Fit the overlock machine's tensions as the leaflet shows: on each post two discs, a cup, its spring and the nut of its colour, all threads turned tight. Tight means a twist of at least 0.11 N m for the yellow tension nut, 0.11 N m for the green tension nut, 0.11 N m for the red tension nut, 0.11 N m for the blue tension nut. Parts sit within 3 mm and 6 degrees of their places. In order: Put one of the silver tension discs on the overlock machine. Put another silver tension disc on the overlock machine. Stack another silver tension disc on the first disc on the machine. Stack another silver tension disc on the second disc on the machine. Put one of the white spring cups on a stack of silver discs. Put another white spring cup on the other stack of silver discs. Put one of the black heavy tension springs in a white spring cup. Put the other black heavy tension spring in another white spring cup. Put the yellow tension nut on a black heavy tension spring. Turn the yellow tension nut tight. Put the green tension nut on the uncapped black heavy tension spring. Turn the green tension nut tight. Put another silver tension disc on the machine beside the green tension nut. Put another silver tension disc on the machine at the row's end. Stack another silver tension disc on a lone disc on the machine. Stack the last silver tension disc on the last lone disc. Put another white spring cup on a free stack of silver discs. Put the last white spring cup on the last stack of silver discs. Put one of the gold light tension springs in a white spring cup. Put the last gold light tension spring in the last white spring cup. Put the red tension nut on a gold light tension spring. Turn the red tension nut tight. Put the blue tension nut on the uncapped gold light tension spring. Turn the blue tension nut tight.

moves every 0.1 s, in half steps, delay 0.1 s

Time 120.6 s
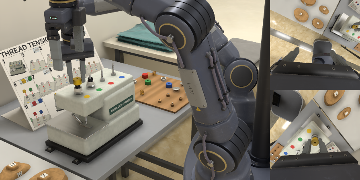C526 R450643568500600500403500477026e523579595 L458596496500600500528500596110e522563460

R502498501499592502490
R502498501499604502500
R504498501500606500500
R504498501500608500500
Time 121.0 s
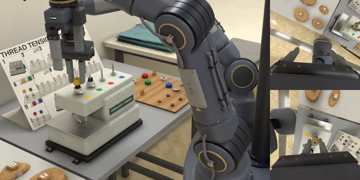C526 R450643568500600500411500545026e525577591 L458596496500600500528500596110e522563460

R504498501500608500500
R504498501500606500500
R504498501500606500500
R504498500500606500500
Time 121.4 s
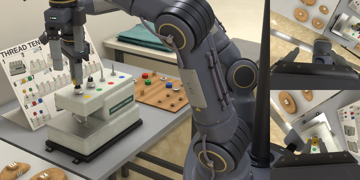C526 R450643568500600500478500598026e526575587 L458596496500600500528500596110e522563460

R504498500500604500500
R504498500499606502500
R504498500499608502500
R504498500498606499500
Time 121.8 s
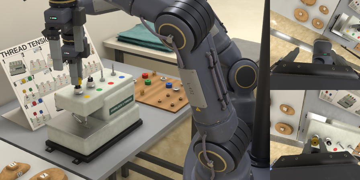C526 R450643568500600501544500590026e527573582 L458596496500600500528500596110e522563459

R504498500498604499500
R504498500498606499500
R504498500498608499500
R503500499500606500500
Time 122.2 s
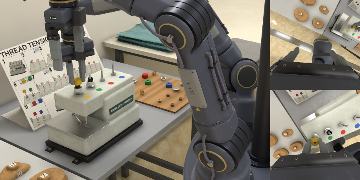C526 R450643568500600500597500525026e527573577 L458596496500600500528500596110e522563459

R503500499500606500500
R503500499499608502500
R503500499500606500500
R503500499500608500500
